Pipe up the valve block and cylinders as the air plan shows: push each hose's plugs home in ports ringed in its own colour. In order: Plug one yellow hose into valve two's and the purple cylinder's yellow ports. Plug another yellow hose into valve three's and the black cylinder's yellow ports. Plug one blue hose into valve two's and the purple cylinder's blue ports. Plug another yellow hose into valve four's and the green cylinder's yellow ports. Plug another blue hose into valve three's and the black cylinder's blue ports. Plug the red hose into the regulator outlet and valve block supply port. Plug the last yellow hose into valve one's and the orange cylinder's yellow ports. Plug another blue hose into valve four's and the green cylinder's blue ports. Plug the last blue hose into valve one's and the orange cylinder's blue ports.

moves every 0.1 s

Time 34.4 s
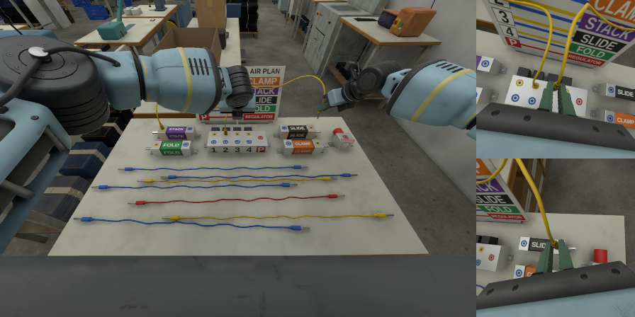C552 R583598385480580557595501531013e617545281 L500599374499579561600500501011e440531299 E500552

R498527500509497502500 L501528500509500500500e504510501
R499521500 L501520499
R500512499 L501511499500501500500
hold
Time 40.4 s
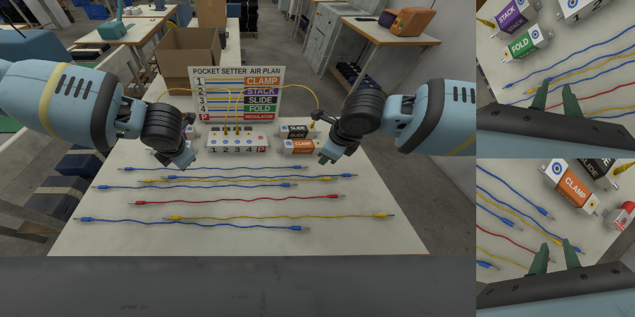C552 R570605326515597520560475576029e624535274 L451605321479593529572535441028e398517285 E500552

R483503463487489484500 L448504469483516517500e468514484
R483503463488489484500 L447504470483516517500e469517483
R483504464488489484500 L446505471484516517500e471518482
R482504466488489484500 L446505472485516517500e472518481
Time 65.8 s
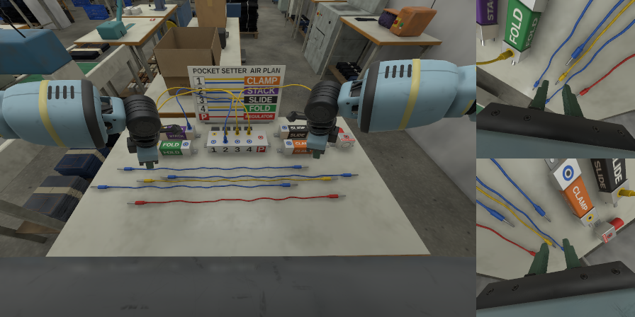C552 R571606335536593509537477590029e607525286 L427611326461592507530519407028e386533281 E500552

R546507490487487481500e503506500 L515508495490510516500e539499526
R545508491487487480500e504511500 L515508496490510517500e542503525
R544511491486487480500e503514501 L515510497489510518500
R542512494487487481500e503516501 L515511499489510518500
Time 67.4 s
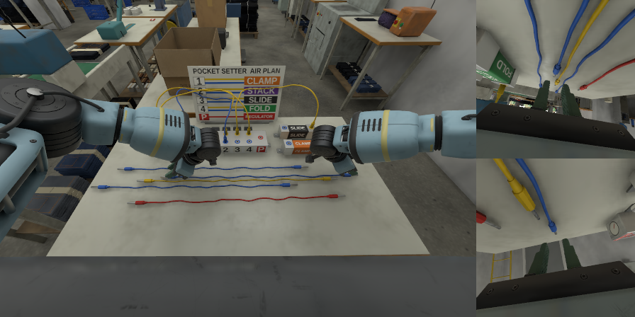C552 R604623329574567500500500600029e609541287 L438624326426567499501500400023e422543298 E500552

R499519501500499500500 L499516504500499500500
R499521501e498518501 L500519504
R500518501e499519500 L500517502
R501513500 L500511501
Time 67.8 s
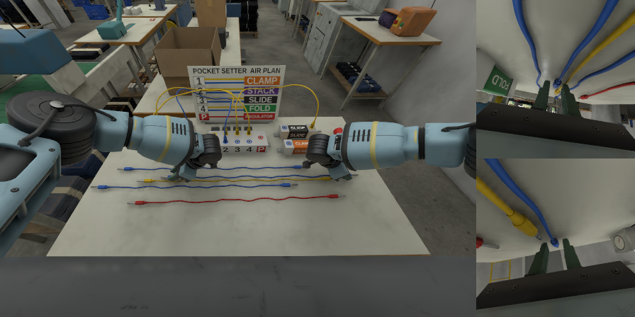C552 R604631329574567501499500600029e608548287 L438631327426567499502500400023e424548298 E500552

R500506500 L500506500
L500503500
hold
hold
R500501500499500500472 L500503500500499499477
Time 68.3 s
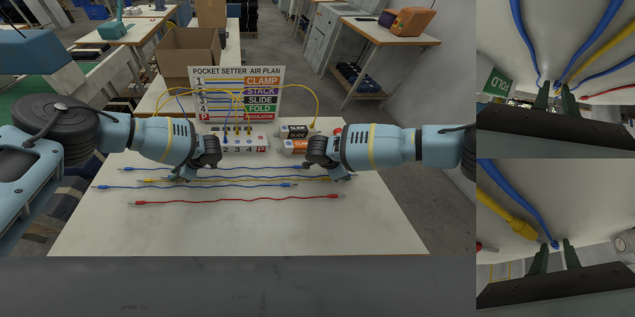C552 R604632330574567501499499600029e608549287 L438631327425566499502500400023e424549298 E500552

hold
L500503501501500499500
hold
R500496500 L500498502
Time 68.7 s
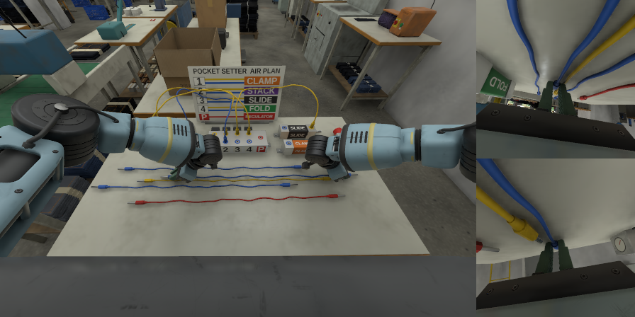C552 R604632330574567501499500600012e608549288 L438631327425567498502499400012e424549299 E500552

R500484500500501501500 L500486502
R500470501502505502500 L500471501502496498500e492478499
R500457499505514504500 L500457498505486496500e488471498
R499451499506521506500 L501451498507479494500
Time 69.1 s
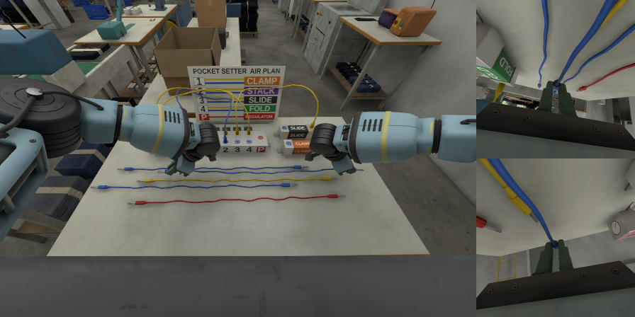C552 R604620330572570496509497600012e611543285 L438620327428569494511503401012e421541298 E500552

R498451502507524508500 L502450500507476492500
R497452507508523508500 L502451503508477492500
R497453511508523509500e503480496 L502453506509477492500e488468491
R497457515509523510500e499479498 L503457508509477491500e492467491
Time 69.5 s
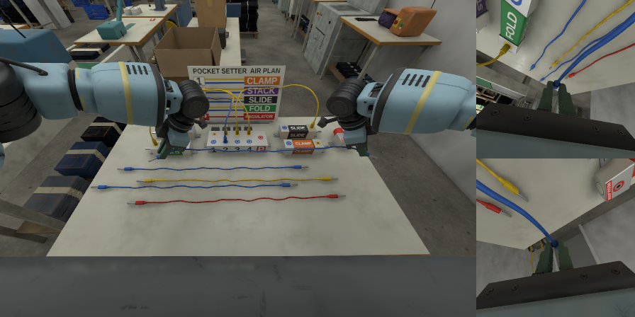C552 R602598332558580481544489589012e615534282 L439599328442579481546512412012e413529295 E500552

R498462518509522510500e495478500 L503462510509478490500e489476491
R496468522510521510500e492483503 L504468513510478490500e488485493
R492475527511519510500e490490505 L507474516512478491500e492490493
R488482531512519511500 L514481518513479490500e497492497
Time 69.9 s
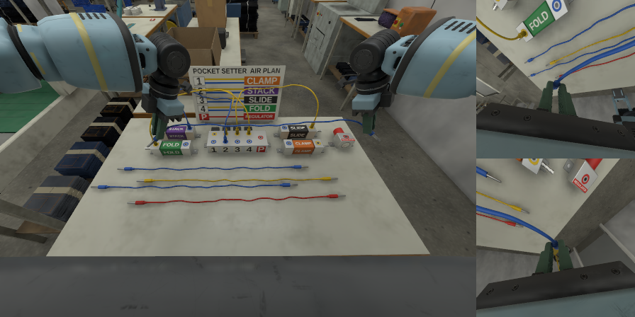C552 R600584341537590479571487569012e612527283 L442584333462590478574516435012e409521291 E500552

R480492534512518511500 L525491520513480490500
R471498536513516512500 L536498522514481490500
R462501539515515512500 L546500524516483490500
R457501540516513512500 L553500525517484490500
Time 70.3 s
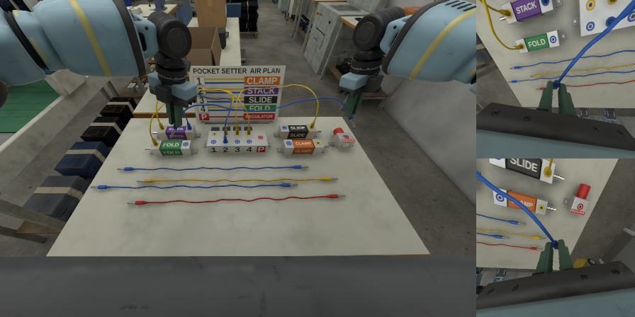C552 R588582357516598490588490546012e603529289 L456582343481598490592514462012e413520293 E500552

R453501539517511512500 L558501524518485490500
R452502537517509512500 L560502523519487490500
R452504535519507512500 L560504522520488491500
R454509532521505511500 L557509521522490492500e527501504
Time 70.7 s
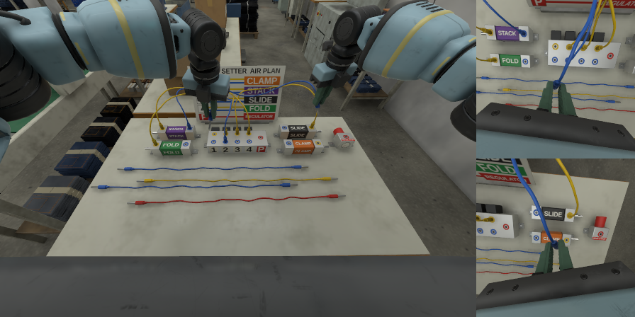C552 R568582373498599515595497530012e595532293 L482583353494599515599508486012e425522296 E500552

R459516528522502511500 L551517519524492493500e526500503
R468523522523500510500 L539524515525493494500
R480530515525498509500e526520489 L523532511526495495500
R489533508524495508500e529521486 L511536507524497497500
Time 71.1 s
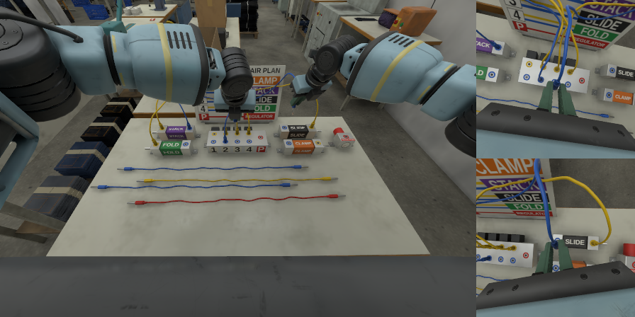C552 R554592384485587547596501528012e601539291 L499592360499587550600502499012e434523297 E500552

R494532503520494506500e523521488 L504535503519499498500
R497530501514495503500 L501531501514500499500
R499522500 L500523501
R499515499 L499516500
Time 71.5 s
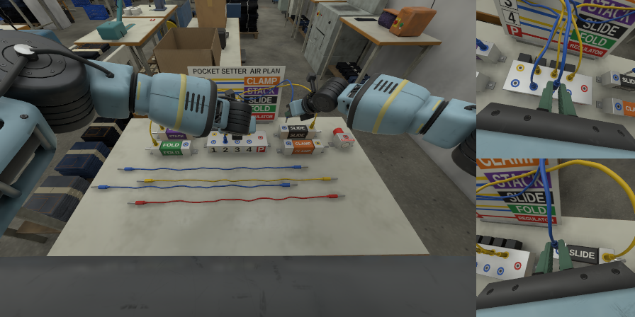C552 R552603385477575563594500534012e607547288 L500605361500574567600500500012e436530299 E500552

R499507499500500500500 L499508500
hold
hold
hold
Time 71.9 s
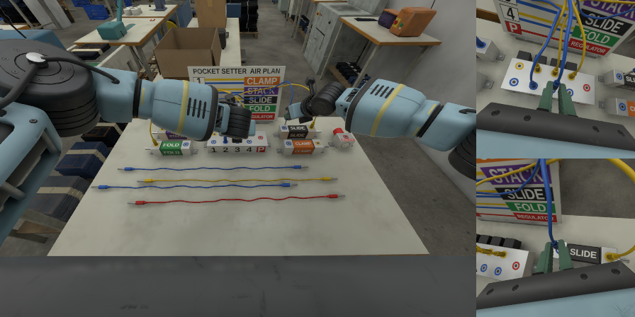C552 R552606385477574563594500534012e607548288 L500608361500574567600500500012e436531299 E500552

R501507500501500500500 L499506502502500500500
R501512499 L499512503503500499500
R501513499501500500500 L499513502
R500508500 L500509501
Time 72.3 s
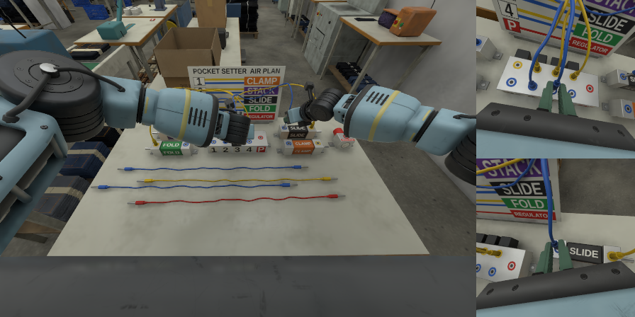C552 R553610384477573564594500534012e607551288 L499612362501573569600499500012e436535299 E500552

R500507500 L500507500
R500507500 L500507500
hold
R500501500
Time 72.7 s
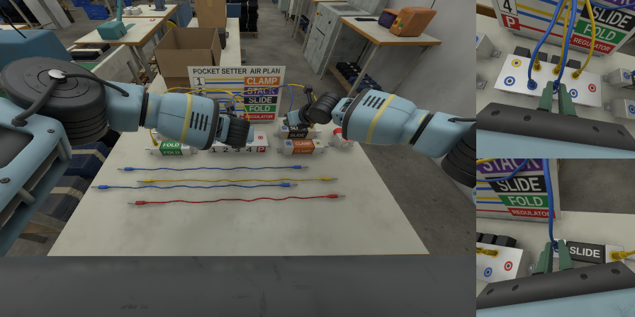C552 R553612385477574564594500534012e607552288 L499614362501573569600499500012e436537299 E500552

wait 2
R500505500 L500505500
R501511500499500499500 L500510500499500500500
R501516500498500499500 L500515500e504507501
R502522500497500499500e495506503 L500520500497500500500e505509501
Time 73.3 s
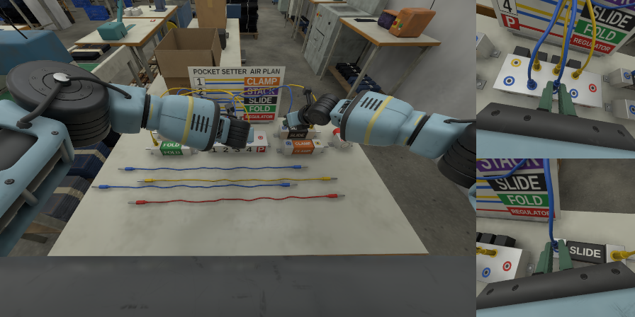C552 R553614385477573564594499534012e606553289 L500616363501572569600499500012e437538300 E500552

R502525500496500499500 L499524501496500500500e504512501
R503527499495501499500 L499524501495500500500
R503532499 L499528501
R503533499494500498500 L499529502
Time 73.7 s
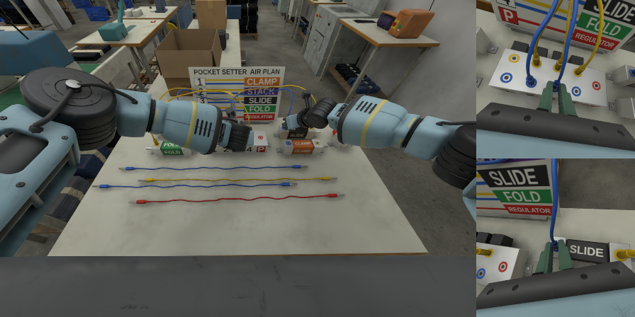C552 R553618386477573564594500534013e605555290 L500620364501573569600499500013e438541301 E500552

R503526499 L499521501
hold
hold
L499521501494500500500
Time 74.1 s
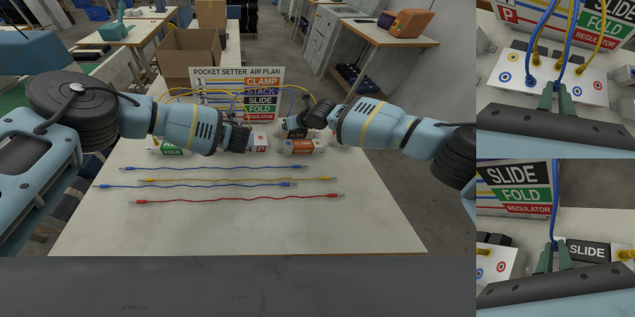C552 R553618387476573564594500534012e605555290 L500620364501572570600499500012e439541302 E500552

L499520501
R503520499495500498500 L499515501495500500500
R502513499496500498500 L499510501497500500500
R501506499498500499500 L499504501498500500500
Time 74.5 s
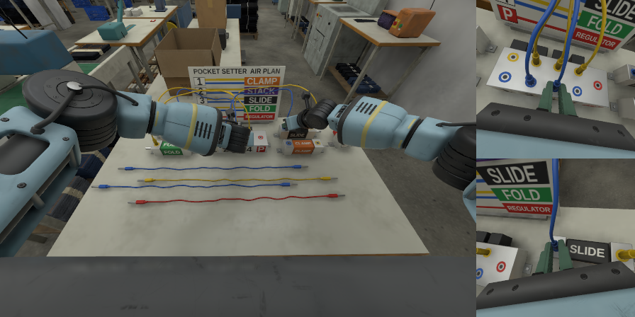C552 R553618386476573564594500534012e605555289 L500620363501572569600499500012e438541301 E500552

R500500499500500499500 L499499501499500500500
R500499499 L499498501
hold
hold
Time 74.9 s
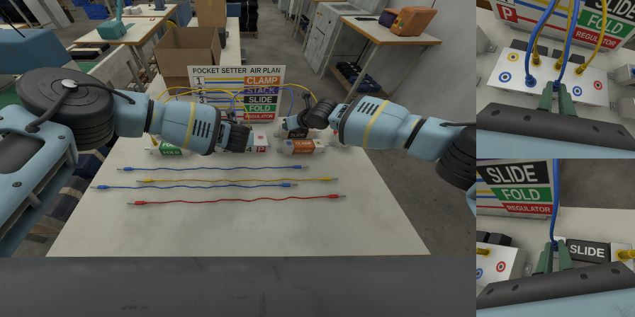C552 R552617384477573564594500534012e606554288 L499619362501573568600499500012e437540299 E500552

L500499499
hold
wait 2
R500499499500500500516 L500500499500500500516
hold
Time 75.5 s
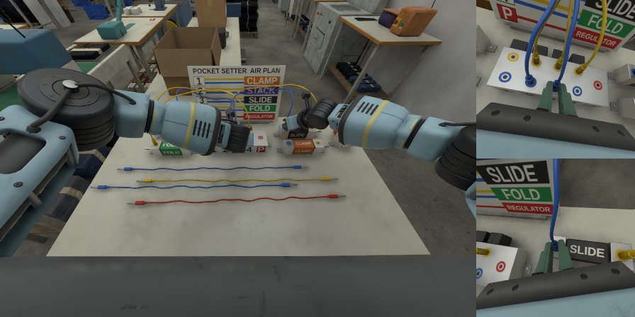C552 R552617384477574564594500535016e606554288 L499619362501573568600499500015e437540299 E500552

L500500499
hold
R502499496 L499499497500500500500
R504490488 L499489488
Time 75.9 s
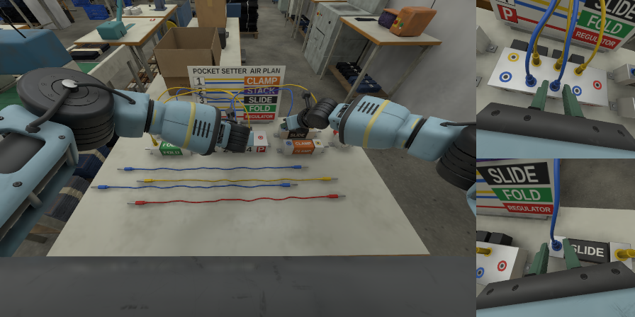C552 R553617384477574564594500534028e606554287 L499619361501573568600499500028e437540299 E500552

R506482478499499498500 L498481478
R509481468495496493500 L494479469499502502500e488479498
R510483464492492488500 L489481466496505505500e485474496
R510487463489488484500 L485486467490509509500e486474495
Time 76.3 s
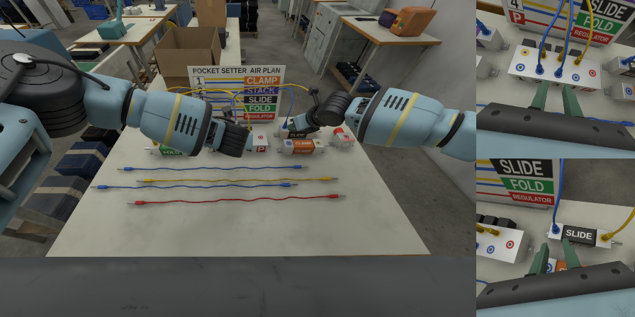C552 R556608371481579558591493540028e615547282 L497610349501574567600503496028e431530298 E500552

R510491465487487482500 L482491469487512513500e487476494
R511495464486487481500 L477495469485514515500e484478493
R512494466486487481500 L474494470484515515500e484477492
R512498465486487481500e497491502 L471498471484515515500e485482492
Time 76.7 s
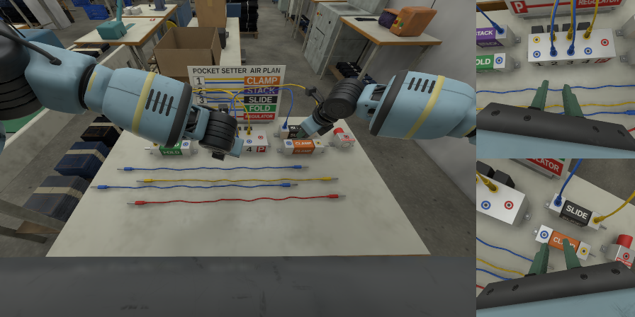C552 R561605356495592539578479559028e617538281 L487607336496586550595520475028e424520295 E500552

R512497466487487482500e497485501 L469498473484515516500
R513500467487487482500 L466501473484515516500
R512499470488488483500 L465499476484515516500
R512502470488489484500 L464501477484515516500
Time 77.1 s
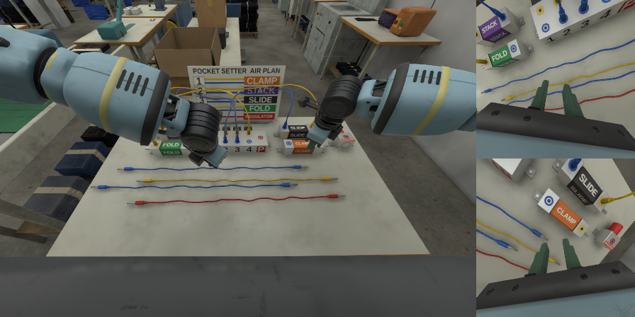C552 R566604342514596523558473577028e616533281 L473606324484594531580531448028e417514292 E500552

R512501471489489484500 L464501478484515516500
R513502473489489484500 L463502479484514516500e490494495
R512503474489490485500 L462503480484514516500e491500497
R512504474490490485500 L462504481485515516500e487509499
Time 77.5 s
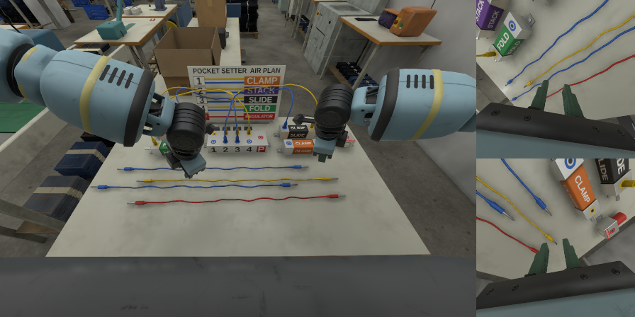C552 R572605330534593511539475589028e614531282 L457606315466593514558532425028e412513290 E500552

R512504475490490485500 L461505482485515516500e486513500
R511505476490491486500 L461505483485515515500e485518500
R511507477490491486500 L461506484484515516500e482522501
R511509478490490486500 L462508485485514516500e488522501
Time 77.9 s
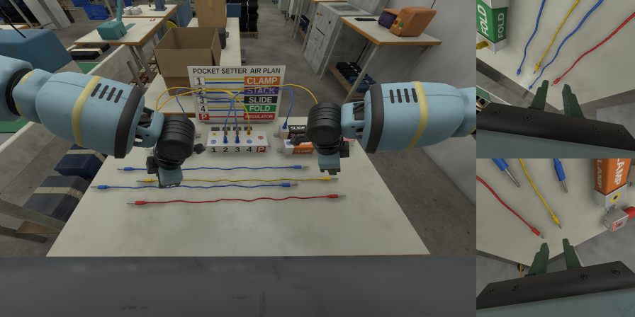C552 R577608319552585505520483596028e611530284 L440608307447585502532522408028e405521290 E500552

R511510479490490486500e488501508 L463510486485515516500e495513502
R511512480490490485500 L464512487485515515500e500509502
R510515483491491486500 L467515490487513514500e501508503
R508520485492492489500 L472520491490509510500
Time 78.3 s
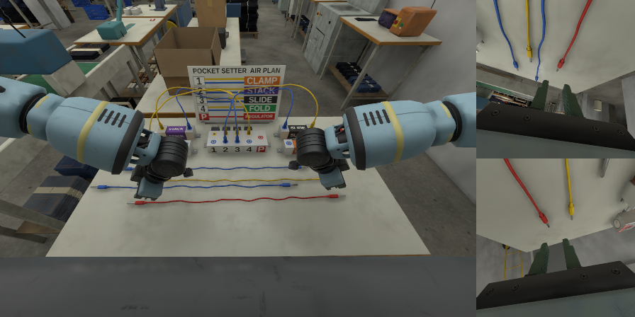C552 R582613310569572502503494600028e605532288 L424613301430571498508505400028e404526290 E500552

R506521489494494492500 L480521494494505506500
R503519494 L488519496497502503500e495520501
R501514497 L495514499e492520499
R500508499 L498507500e495511499
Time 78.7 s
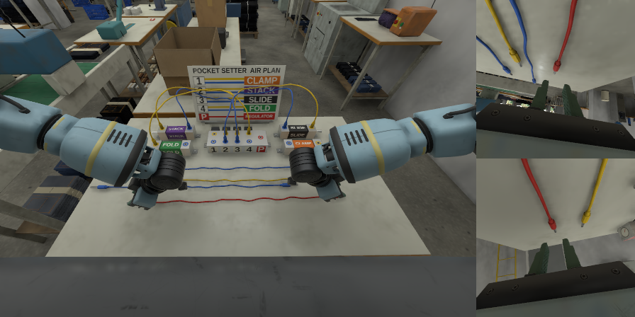C552 R583621307574567502497500600028e602538291 L418621299426567497503499400028e402534291 E500552

L500502500e499502500
Le500502500
hold
hold
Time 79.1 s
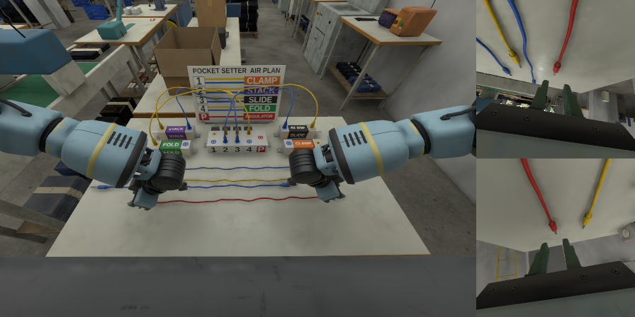C552 R583621307574567502497500600028e602538291 L418622300426567498503500400028e401534291 E500552

R500509501 L500509501
R500517502 L500516502500499500500
R501521502 L500520502
R500519501 L501519502
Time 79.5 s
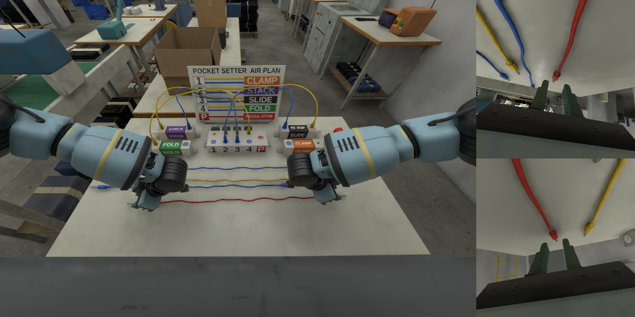C552 R583627308574567502497500600028e600542291 L418628300426567497504500400028e402539291 E500552

R500514500 L501513501
R500508500 L500507500e497508499
hold
hold
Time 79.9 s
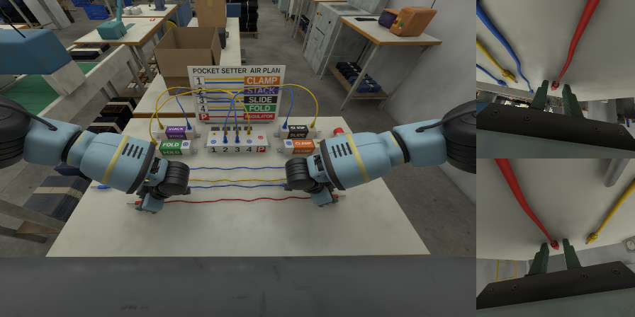C552 R583632308574567502497500600028e599545292 L418632300426567497504500400028e403543292 E500552

hold
hold
R500500500500500500472 L500500500500499500472
hold
hold
